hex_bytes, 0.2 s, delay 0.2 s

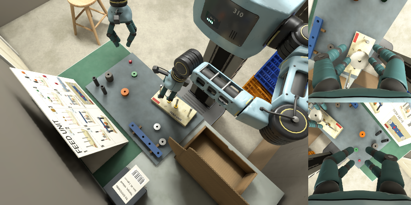R -113 601 518, 1 93 -38, -100 0 -2, 25, tips 19 -20 131, 19 21 131, -19 21 131, -19 -21 131. L 59 711 364, -23 97 8, 31 0 95, 58, tips 19 37 131, 19 -37 131, -19 -30 132, -19 30 132. Base. Camera 847, 1 92 40, 100 -1 0

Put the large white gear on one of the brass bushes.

800800800800800800C688008008008008008008008008008008008007F6800832800800800791800800800800800800800800800800800800800800800
